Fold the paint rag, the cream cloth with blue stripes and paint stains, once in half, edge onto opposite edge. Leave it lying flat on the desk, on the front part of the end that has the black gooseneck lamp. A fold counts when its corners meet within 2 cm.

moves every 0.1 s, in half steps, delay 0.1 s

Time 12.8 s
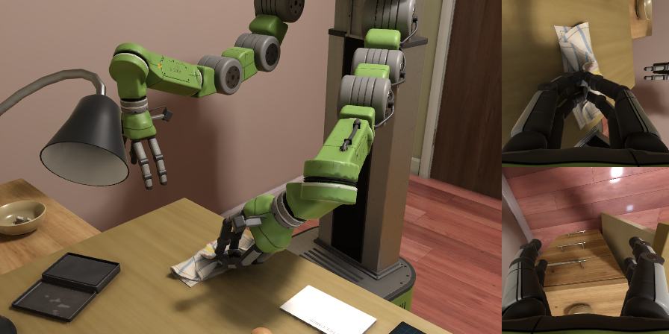C524 R435631535500600500561500421126t518426647i518574647m482574647r482426647e480588595 L491631450438570535467436570000t518502646i518492648m482496648r482507646e556577500

hold
hold
hold
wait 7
L500494506i500546464m500544463
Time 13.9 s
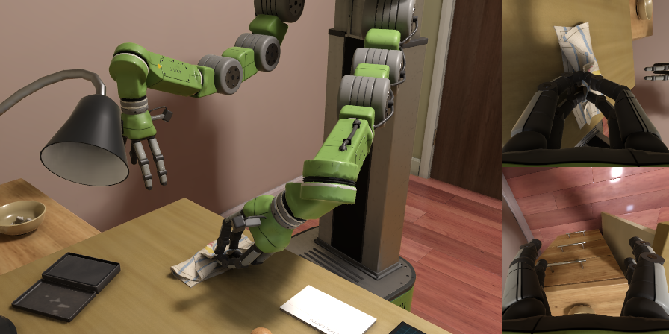C524 R435631535500600500561500421126t518426647i518574647m482574647r482426647e480588595 L491631450438570535467436570000t518502646i518492648m482496648r482507646e555577500

L499494508t501480486i500535476m500533475r500468478
L499494508t501500496i500511492m500508492r500491493
L498494510t500515501i500491499m500488499r500510500
L498492510t500516501i500488499m500485499r500513501
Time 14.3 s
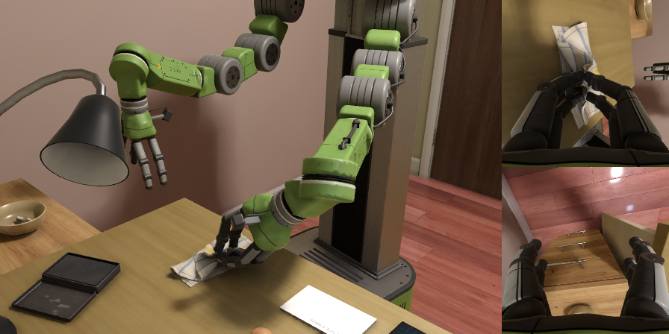C524 R435631535500600500561500421126t518426647i518574647m482574647r482426647e480588595 L490630450438571535467436570001t518508645i518491646m482492646r482508645e555578501

L498492510t500515502i500487500m500485500r500515502
L499492508t500506501i500493501m500492501r500507501
L499494508t500501500i500498500m500498500r500502500
Lt500498500i500501500m500499501r500499500
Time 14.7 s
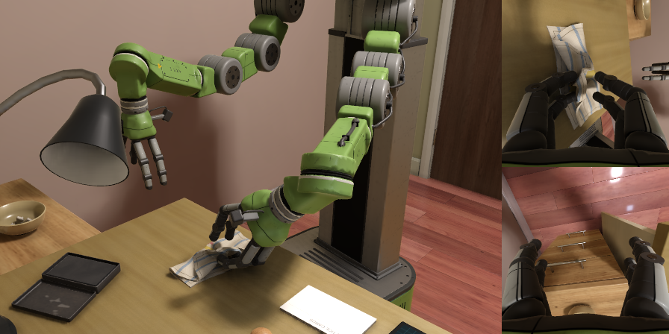C524 R435631535500600500561500421126t518426647i518574647m482574647r482426647e480588595 L490629451438570535467436570025t518521647i518480647m482480646r482520647e555578502

Lm500500501
hold
Lm500501500
L503496503t500503500i500497500m500497500r500503500
L504492500497498497500t500509500i500491500m500490500r500508500
L508488495492496493500t500514500i500486500m500485500r500513500
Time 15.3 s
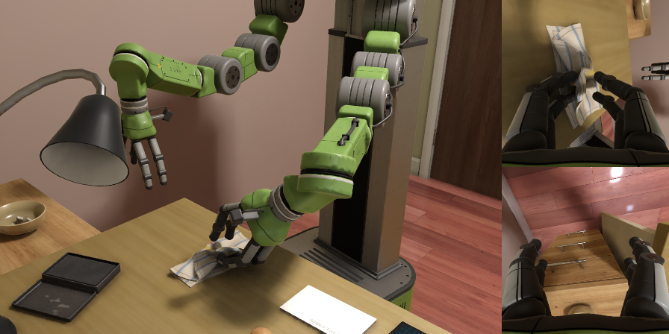C524 R435631535500600500561500421126t518426647i518574647m482574647r482426647e480588595 L490628451439571534466437570029t518523647i518478646m482478647r482522647e555578502

L515480489483494487500t500516500i500483500m500481500r500517500
L521470484477490483500t500515500i500484500m500478499r500516500
L522458487474488479500m500485499
L519452494474488477500m500495500
